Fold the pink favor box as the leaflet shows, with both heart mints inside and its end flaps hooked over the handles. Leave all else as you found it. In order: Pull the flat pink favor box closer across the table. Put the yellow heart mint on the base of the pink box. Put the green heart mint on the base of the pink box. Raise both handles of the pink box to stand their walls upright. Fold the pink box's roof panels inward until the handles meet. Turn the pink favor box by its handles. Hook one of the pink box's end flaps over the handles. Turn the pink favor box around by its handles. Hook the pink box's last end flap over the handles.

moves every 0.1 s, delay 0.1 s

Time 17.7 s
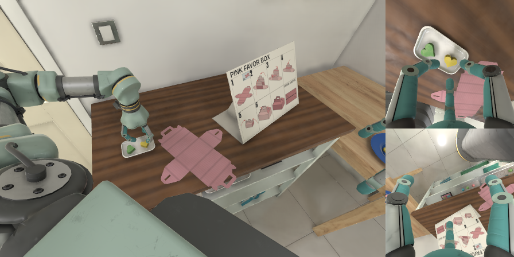C548 R590572287500600499416500555142t500418647i571541647m429541647e631534234 L451636354500600500512500599047t500532647i527484647m473484647e389560323 E533549

L500526500500504500500
L500522499500502500500
L500514499
hold
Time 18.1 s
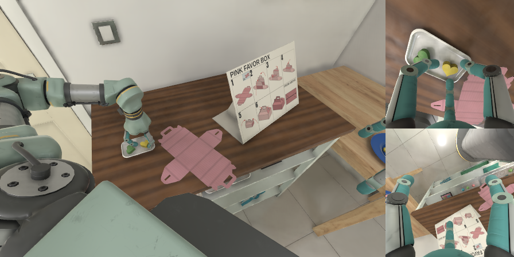C548 R590572287500600499416500555142t500418647i571541647m429541647e631534233 L450643354500600500515500599048t500532647i527484647m472484647e390562324 E533549

L500502498
hold
hold
hold
hold
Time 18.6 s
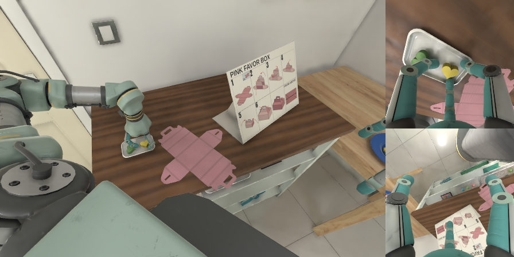C548 R590572287500600499416500555142t500418647i571541647m429541647e631534234 L450644354500600500515500599048t500532647i527484647m472484647e391563324 E533549

hold
hold
L500498500
hold
hold
L501499499
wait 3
Lt500494500i496502500m504502500
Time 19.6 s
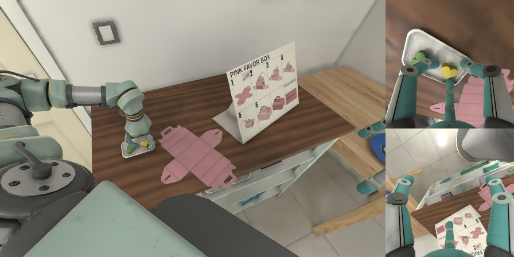C548 R590572287500600499416500555142t500418647i571541647m429541647e631534234 L451644355500600500515500599048t500532647i527484647m472484647e391563324 E533549

hold
L500498499t500494500i496502500m504502500
Lt500494500i496503500m504503500
Lt500494500i496503500m504503500
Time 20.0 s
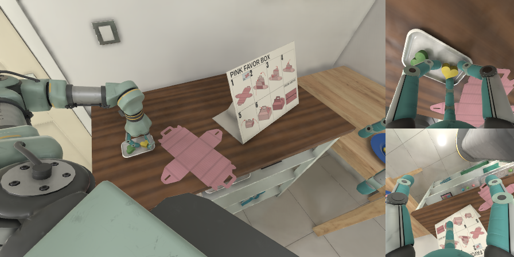C548 R590572287500600499416500555142t500418647i571541647m429541647e631534234 L451644355500600500515500599036t500525647i523487647m477487647e391563324 E533549

Lt500494500i496503500m504502500
Lt500494500i495502500m505502500
Lt500499499i498500499m502500499
Lt500496498i494503497m506503497
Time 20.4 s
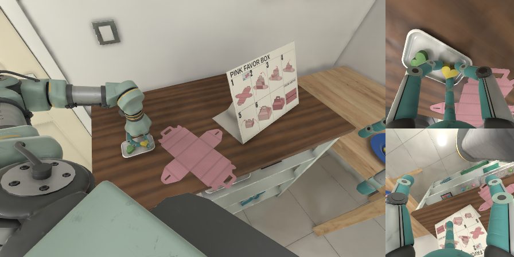C548 R590572287500600499416500555142t500418647i571541647m429541647e631534234 L451644355500600500515500599029t500520647i521488647m479488647e391563324 E533549

Lt500493496i490506495m510506495
Lt500491496i488507494m512507494
Li488506495m511507495
Lt500493497i489503496
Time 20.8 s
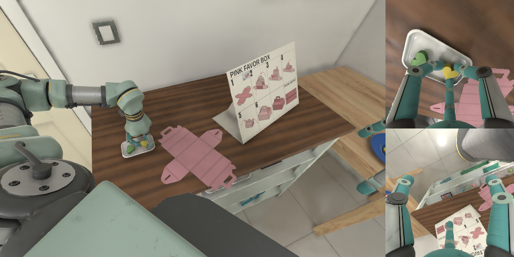C548 R590572287500600499416500555142t500418647i571541647m429541647e631534234 L450644355500600500515500599025t500518645i519492645m480488646e391563324 E533549

Li490501497
Lt500494498i490500497
Lm511508495
Lt500497499i493498498m507506497
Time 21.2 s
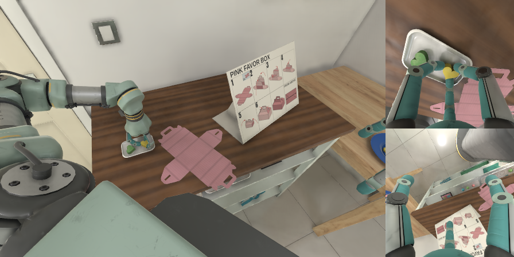C548 R590572287500600499416500555142t500418647i571541647m429541647e631534234 L450644355500600500515500599025t500517646i519491646m479488646e391563324 E533549

hold
Li493499498m509506496
L501495498m510506496
L501488497
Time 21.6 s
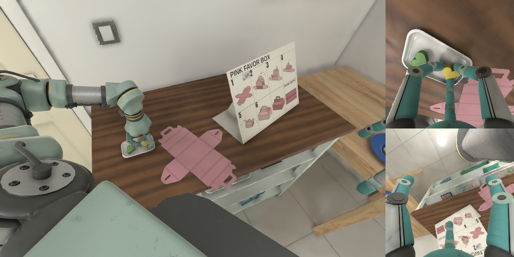C548 R590572287500600499416500555142t500418647i571541647m429541647e631534234 L451644355500600500515500599026t500518646i518490646m478488647e391563324 E533549

L508479495500499500500
L520472491500498500500
L535474486500497500500
L549482481500496500500
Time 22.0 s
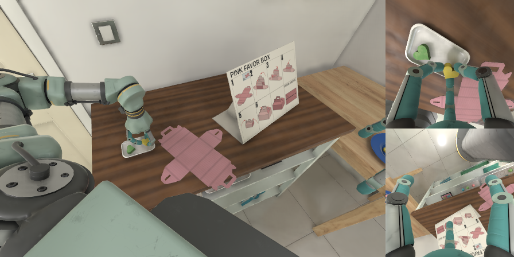C548 R590572287500600499416500555142t500418647i571541647m429541647e631534234 L455638353500600500514500599025t500518646i516488645m481489646e392562326 E533549

L558491478500495500500i497502499m507505497e538518531
L564497477500495500500
L566500476500495500500
L566501475500495500500t500495498i498504499m505506497
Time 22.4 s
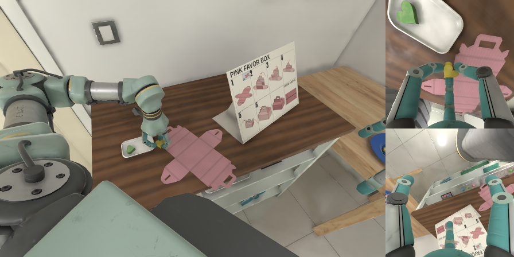C548 R590572287500600499416500555142t500418647i571541647m429541647e631534234 L473636347500600500509500600024t500519646i516488645m482489646e404569335 E533549

L563504476500495500500
L559507477500495500500
L549512481500496499500
L536517486
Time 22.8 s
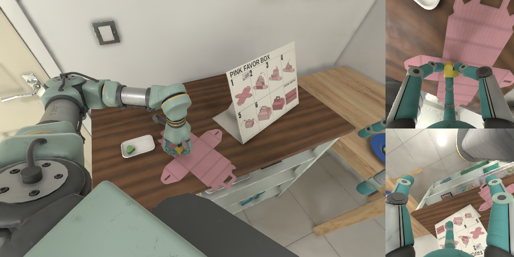C548 R590572286500600499416500555142t500418647i571541647m429541647e631534233 L491638340500600500504500600024t500519646i517489646m483489646e421576343 E533549

L522519490500498499500
L510517495
L504512497t500494497i499503499m503506498
hold
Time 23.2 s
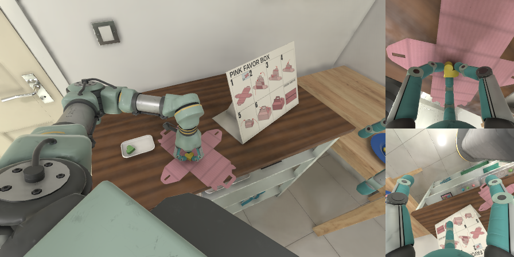C548 R590572286500600499416500555142t500418647i571541647m429541647e631534233 L496644338500600500502500600024t500519646i517489646m482489646e426581344 E533549

hold
hold
Li497504499m504504498
hold
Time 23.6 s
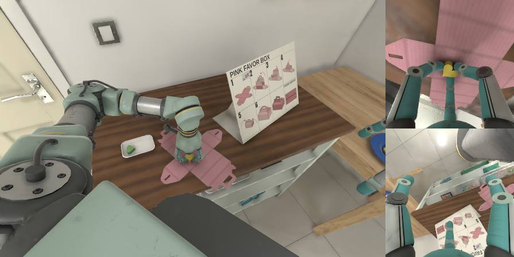C548 R590572286500600499416500555142t500418647i571541647m429541647e631534233 L497645338500600500502500600024t500518646i518489646m482491645e426581344 E533549

hold
Lt500497499i498502499m502502499
Lt500499500i500499500m499500500
Lt500502500i501499500m499499500
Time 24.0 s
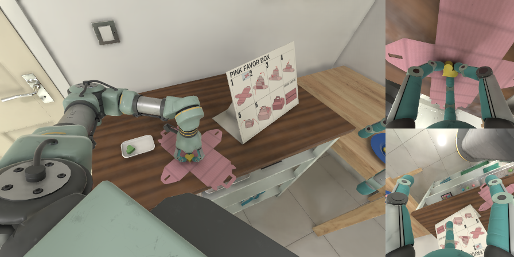C548 R590572286500600499416500555142t500418647i571541647m429541647e631534233 L497645338501600500502500600025t500519646i519489646m482491646e426581344 E533549

Lt500503500i503498500m497499500
Lt500504500i504498500m497498500
Lt500508500i506497500m494496500
Lt500508500m495496501
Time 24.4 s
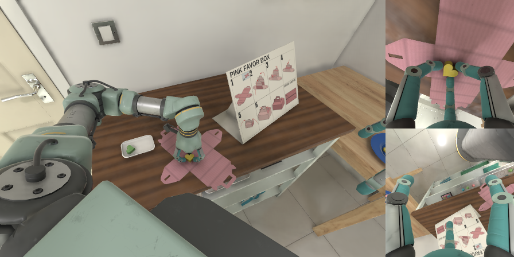C548 R590572286500600499416500555142t500418647i571541647m429541647e631534233 L497645338501600500502500600034t500524646i523487646m478489646e426581344 E533549

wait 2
Lm499499500
Lm499499500
hold
L500495499
L499488499501500501500
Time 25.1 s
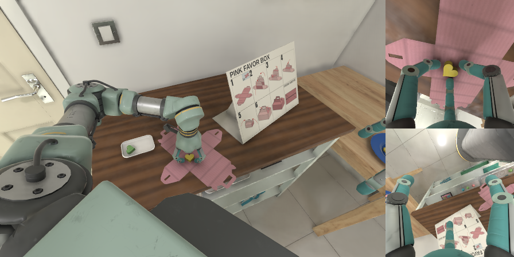C548 R590572286500600499416500555142t500418647i571541647m429541647e631534233 L497645338501600500502500600043t500529646i526485646m474485646e426581344 E533549

L493482500501498501500
L481478502501495501500
L464478505500489500500
L447481508500484500500
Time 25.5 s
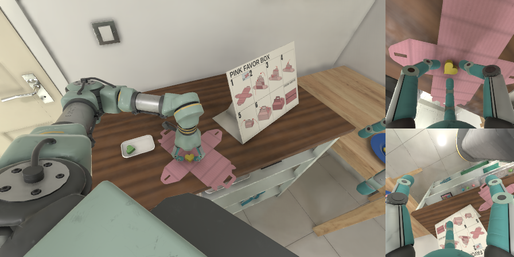C548 R590572286500600499416500555142t500418647i571541647m429541647e631534233 L494640338500600501499499600043t500529646i526485646m474485646e422577343 E533549

L435485510500480500500
L428488511500478500500
L426489511500477500500
L425489512500476500500
